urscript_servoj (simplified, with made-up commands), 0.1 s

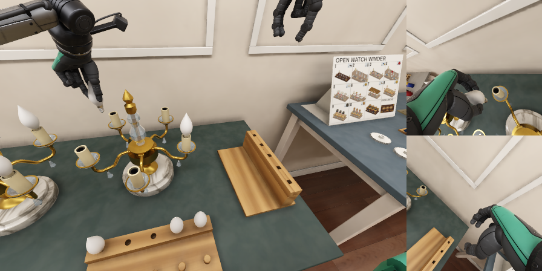R joints 137 62 -92 85 97 -86 13, 537 -329 464, 1 0 -100, 98 20 1, 44, tips 15 17 124, 24 76 125, 6 76 125, -10 40 66, -21 39 60. L joints 109 29 -85 76 61 -98 80, 641 164 297, -3 -3 -100, -79 -62 4, 28, tips 15 -25 124, 23 -68 125, 6 -68 125, -10 -43 56, -22 -42 51. Torso joints 220. Base. Head -14 32. Camera 154 -22 519, 73 -21 -65, -24 -97 4
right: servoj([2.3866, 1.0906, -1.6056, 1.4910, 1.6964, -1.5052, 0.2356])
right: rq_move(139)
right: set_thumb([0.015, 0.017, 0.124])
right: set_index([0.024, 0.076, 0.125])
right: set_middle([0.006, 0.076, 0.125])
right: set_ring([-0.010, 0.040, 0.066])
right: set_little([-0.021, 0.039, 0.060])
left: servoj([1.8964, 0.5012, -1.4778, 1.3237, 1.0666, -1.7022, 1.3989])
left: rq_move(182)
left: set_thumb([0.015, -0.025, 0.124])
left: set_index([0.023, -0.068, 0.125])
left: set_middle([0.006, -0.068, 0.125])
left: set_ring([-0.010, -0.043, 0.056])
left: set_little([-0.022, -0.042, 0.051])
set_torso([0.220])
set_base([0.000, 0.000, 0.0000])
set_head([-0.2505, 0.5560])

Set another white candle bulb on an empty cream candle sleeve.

right: servoj([2.3874, 1.0905, -1.6050, 1.4916, 1.6972, -1.5061, 0.2367])
right: rq_move(137)
right: set_index([0.023, 0.077, 0.125])
left: servoj([1.9058, 0.3021, -1.5270, 1.0289, 1.0472, -1.7633, 1.5383])
left: rq_move(221)
left: set_thumb([0.016, -0.038, 0.121])
left: set_index([0.023, -0.061, 0.123])
left: set_middle([0.006, -0.062, 0.123])
left: set_ring([-0.011, -0.043, 0.056])
set_base([0.000, 0.000, -0.0002])
